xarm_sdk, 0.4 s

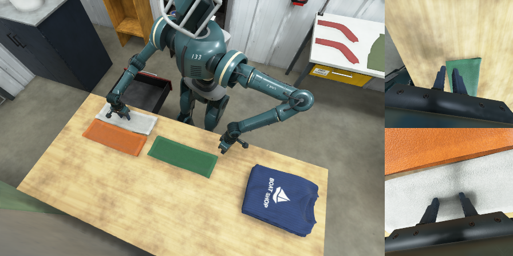R 463 -301 824, 1 0 -100, 36 -93 0, 49. L 258 378 921, 17 0 -98, 98 0 17, 17. Base. Camera 652 517 1936, -34 -32 -88, -65 76 -3
right.set_servo_cartesian([462.8, -301.2, 823.7, 179.9, -0.6, 20.9])
right.set_gripper_position(379)
left.set_servo_cartesian([257.6, 377.7, 921.3, 170.1, 0.2, 89.7])
left.set_gripper_position(132)
base.move(0.0, 0.0, 0.0)

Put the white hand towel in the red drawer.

right.set_servo_cartesian([462.9, -301.1, 816.5, 179.9, -0.6, 20.9])
left.set_servo_cartesian([257.7, 377.6, 921.5, 170.1, 0.2, 89.7])
base.move(0.0, -0.1, 0.0)
